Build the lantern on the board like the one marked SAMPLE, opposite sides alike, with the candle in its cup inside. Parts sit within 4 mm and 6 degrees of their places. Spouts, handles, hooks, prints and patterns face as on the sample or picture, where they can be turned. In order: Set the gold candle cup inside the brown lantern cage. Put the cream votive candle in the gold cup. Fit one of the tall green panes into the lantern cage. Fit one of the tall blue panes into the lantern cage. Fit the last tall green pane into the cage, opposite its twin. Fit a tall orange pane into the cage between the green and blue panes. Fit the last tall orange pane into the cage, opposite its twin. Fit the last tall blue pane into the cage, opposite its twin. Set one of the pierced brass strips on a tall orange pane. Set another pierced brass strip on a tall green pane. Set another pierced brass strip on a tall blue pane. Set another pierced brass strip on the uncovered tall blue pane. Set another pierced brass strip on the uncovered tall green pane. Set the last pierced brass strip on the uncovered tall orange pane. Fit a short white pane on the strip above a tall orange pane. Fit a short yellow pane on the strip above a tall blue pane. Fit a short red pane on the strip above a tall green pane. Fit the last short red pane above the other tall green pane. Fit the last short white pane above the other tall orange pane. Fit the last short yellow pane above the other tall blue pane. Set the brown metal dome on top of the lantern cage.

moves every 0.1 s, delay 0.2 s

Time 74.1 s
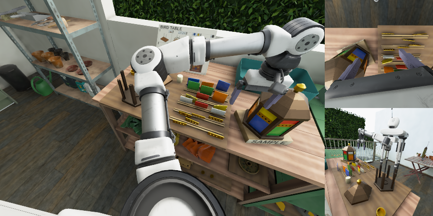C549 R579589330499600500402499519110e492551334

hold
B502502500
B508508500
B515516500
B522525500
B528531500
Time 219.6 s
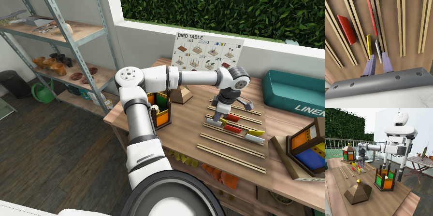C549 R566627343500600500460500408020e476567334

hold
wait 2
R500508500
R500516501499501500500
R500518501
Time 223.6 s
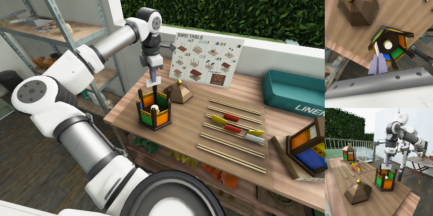C549 R489591372501600499545499410002e435554302

R496503501
hold
R500500500
hold
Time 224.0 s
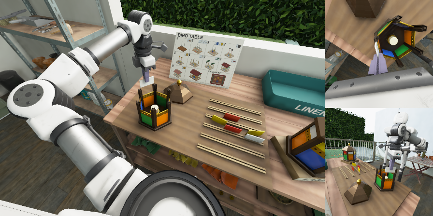C549 R483594374500600499550499413002e434555301

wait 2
R500503500
R500506500
R499508500
R499509500
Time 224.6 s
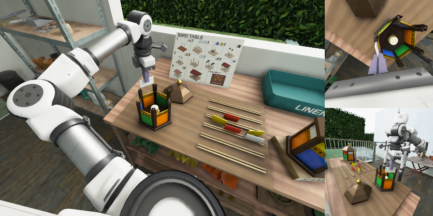C549 R483595374500600499550499413002e433555301

R500511500
R500513500
R500518500
R500522500
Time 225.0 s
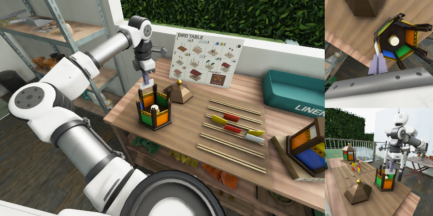C549 R483599374500600499550499413002e433558301

R500518500
R500511500501500500518
R500505500
R500502500500500500500
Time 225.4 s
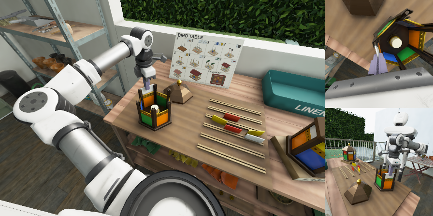C549 R483607374500600499550499413002e432561301

R500500500
hold
hold
hold
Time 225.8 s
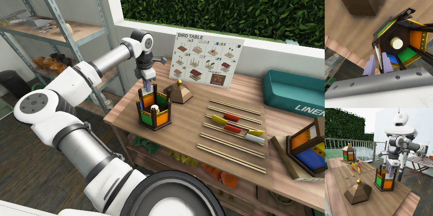C549 R483607374500600500550500413020e431561301

hold
R500493500
R502484500500501500500
R512477497500505500500
R525475493500510499500e508492508
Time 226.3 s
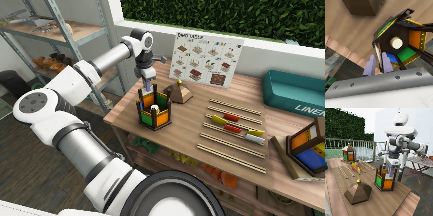C549 R483604374500600500550500413020e432560301

R537480489500514500500
R546487487500515500500
R550493486500515500500
R550497486500515500500
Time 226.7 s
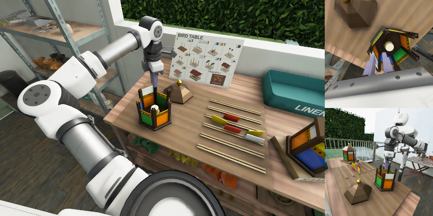C549 R495596370500600500536500407020e435557304

R550499485500515500500
R550500485499515499500
R550502486499515499500
R550503486500515500500
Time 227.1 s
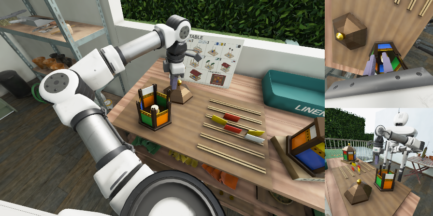C549 R519595363500600500511500401020e445555314

R550505486500515500500
R550507485500515499500
R549510485500515499500
R548512486500516500500
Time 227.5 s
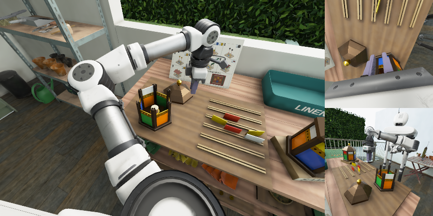C549 R537597358500600499491499400020e454554321

R547516487500516500500
R545521487500515500500
R541527488500515499500
R537533489500515499500
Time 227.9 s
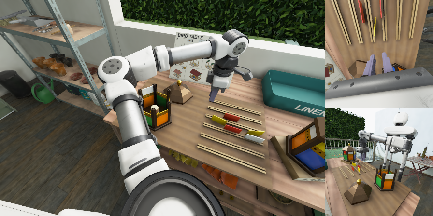C549 R560604351499600499466499406020e473557331

R528539492501515500500
R519543495501514500500
R510535497500510500500
R503524499500505499500
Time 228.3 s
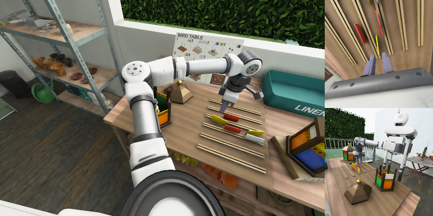C549 R572620347499600500446500416020e483565336

R500512500500502499500
R499505500
hold
hold
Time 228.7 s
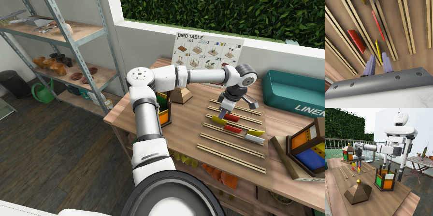C549 R573627347500600500442500419020e483569336

R500500500
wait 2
R500508500
R500516500
R500518500
R500514500
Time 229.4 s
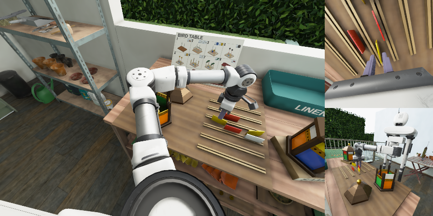C549 R573628347500600500442500419020e483569336

R499508500
hold
hold
R500500500500500500480
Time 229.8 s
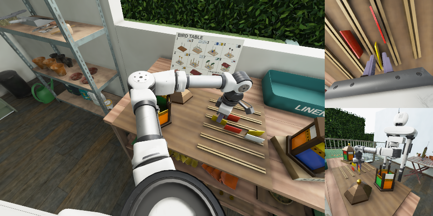C549 R573634347500600500442500419020e483572336

hold
hold
hold
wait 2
R500499500
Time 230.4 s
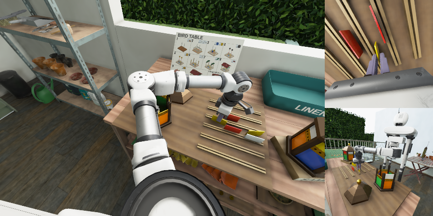C549 R573634347500600500442500419003e483572336

R501492500
R500482500500501500500
R497469501500505500500e497487498
R493458501500509500500e495484497
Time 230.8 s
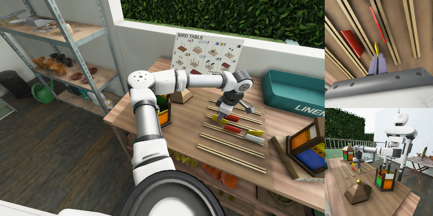C549 R573631347500600500441500419002e483571336

R485453502500511500500
R476453502500512500500
R467458503500512500500
R461463505500512501500
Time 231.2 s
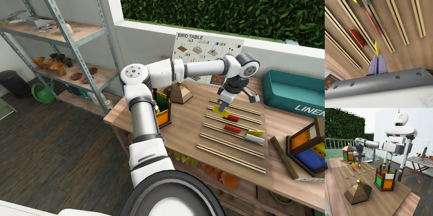C549 R568614347500600500431500427002e480565335

R456470505500512501500e465484482
R452476505499512500500e462481477
R450481506499512500500
R448485506500512501500
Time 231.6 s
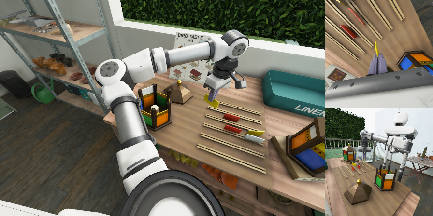C549 R551600349500600500419500441002e467558329

R447488506500513501500e463489470
R447491506500513500500e464490468
R446493505500512500500e467498470
R446495506500512500500e470494467
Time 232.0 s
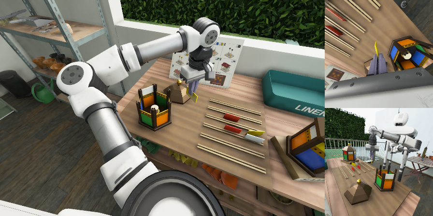C549 R529593352500600500410500457002e450554317

R446497507500512501500e473496468
R446498506500512501500e475502470
R445499506500513501500e478497468
R445500506500513501500e480498469
